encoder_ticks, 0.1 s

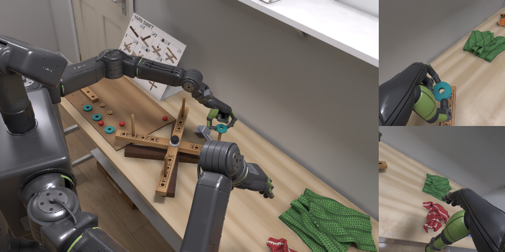R joints 84 66 -49 113 -104 97 -140, 459 -316 366, 0 0 -100, 100 0 0, 96, tips 15 -12 123, 21 106 124, 4 106 125, -13 107 122, -28 104 102. L joints 86 26 -86 70 79 -48 46, 649 41 202, -7 -39 -92, -99 15 1, 22, tips 17 -21 106, 17 -72 108, 7 -45 63, -10 -42 56, -22 -42 51. Torso joints 438. Base. Camera 74 -659 1023, 39 63 -67, 89 -45 9
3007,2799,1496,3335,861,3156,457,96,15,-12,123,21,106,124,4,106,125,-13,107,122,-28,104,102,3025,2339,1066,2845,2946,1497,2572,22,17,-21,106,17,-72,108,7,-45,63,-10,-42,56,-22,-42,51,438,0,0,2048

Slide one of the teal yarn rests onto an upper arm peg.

3007,2799,1496,3336,861,3156,457,96,15,-12,123,21,106,124,4,106,125,-13,107,122,-28,104,102,3024,2340,1057,2846,2947,1507,2574,8,17,-25,105,17,-68,106,7,-44,63,-10,-42,56,-22,-42,51,438,0,0,2048
